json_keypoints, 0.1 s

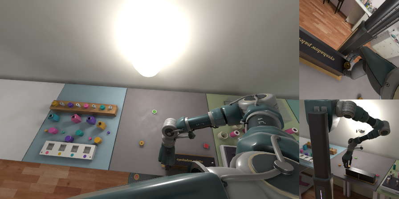R 177 -125 89, 0 0 -100, -97 26 1, 33, tips 15 23 125, 24 70 125, 6 71 125, -10 40 66, -21 39 60. Base. Camera 120 -16 822, 52 -9 -85, -17 -99 0
{"arm": {"points": [177.2, -125.5, 208.7, 202.2, -132.0, 88.5, 151.1, -118.3, 88.8], "thumb": [15.1, 22.5, 124.6], "index": [24.2, 70.4, 125.3], "middle": [6.0, 70.5, 125.4], "ring": [-9.6, 40.1, 66.2], "little": [-21.3, 38.8, 59.7]}, "base": [0.0, 0.0, 0.000]}

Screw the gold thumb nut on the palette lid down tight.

{"arm": {"points": [178.3, -125.2, 208.4, 203.6, -120.5, 88.3, 151.6, -131.5, 88.6], "thumb": [15.0, 22.7, 124.6], "middle": [6.0, 70.6, 125.4], "little": [-21.1, 38.8, 59.9]}}
